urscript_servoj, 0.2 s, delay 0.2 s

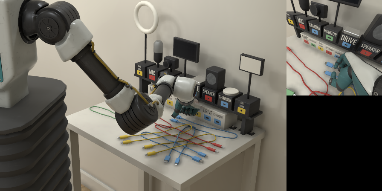R joints 1 39 88 46 -46 27, 477 -438 30, 16 38 -91, 92 -39 0, 4, tips 18 32 104, 19 59 105, 6 43 73, -10 40 65, -21 39 58. Torso joints 422. Base. Camera -1067 -713 809, 88 24 -41, 26 -96 1
servoj([0.0153, 0.6874, 1.5339, 0.7954, -0.8046, 0.4758])
rq_move(245)
set_thumb([0.018, 0.032, 0.104])
set_index([0.019, 0.059, 0.105])
set_middle([0.006, 0.043, 0.073])
set_ring([-0.010, 0.040, 0.065])
set_little([-0.021, 0.039, 0.058])
set_torso([0.422])
set_base([0.000, 0.000, 0.0000])

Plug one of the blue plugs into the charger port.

servoj([0.0123, 0.6837, 1.5358, 0.7841, -0.8000, 0.4860])
rq_move(225)
set_thumb([0.017, 0.028, 0.106])
set_index([0.018, 0.066, 0.107])
set_middle([0.006, 0.043, 0.075])
set_ring([-0.010, 0.039, 0.066])
set_little([-0.021, 0.039, 0.059])
set_base([0.000, 0.000, 0.0001])
